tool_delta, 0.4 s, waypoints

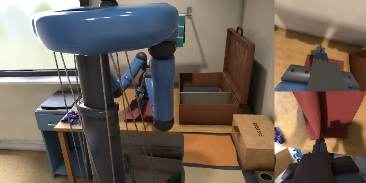R -31 650 1330, -32 92 21, 93 34 -11, 5. L 14 540 1752, 8 61 79, 100 0 -10, 4. Base. Camera 1516, -3 38 92, 100 8 0

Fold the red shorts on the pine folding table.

R500502501500500500499 L497506502500500500496 B500500500
